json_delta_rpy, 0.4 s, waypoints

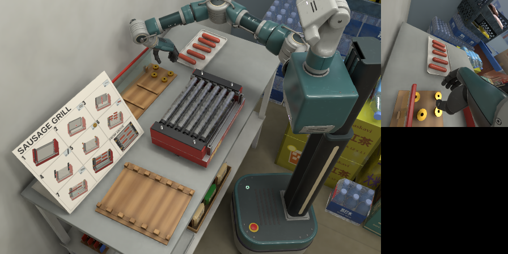R 531 -417 94, -2 1 -100, -89 -46 1, 38, tips 15 20 124, 21 73 125, 4 73 126, -13 74 122, -28 76 109. Base. Camera 479 815 1196, -3 -61 -79, -100 4 1

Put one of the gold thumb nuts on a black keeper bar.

{"arm": {"position": {"x": 10.1, "y": 54.6, "z": -32.1}, "rotation": {"roll": 0.0, "pitch": -0.6, "yaw": -28.0}, "thumb": {"thumb_x": 0.1, "thumb_y": -0.2, "thumb_z": 0.4}, "index": {"index_x": 0.0, "index_y": -0.6, "index_z": 0.0}, "middle": {"middle_x": 0.0, "middle_y": -0.1, "middle_z": 0.0}, "ring": {"ring_x": 0.0, "ring_y": -0.1, "ring_z": 0.0}, "little": {"little_x": 0.0, "little_y": -0.2, "little_z": 0.0}}, "base": {"forward": -0.1, "left": 0.1, "turn_left": 0.0}}
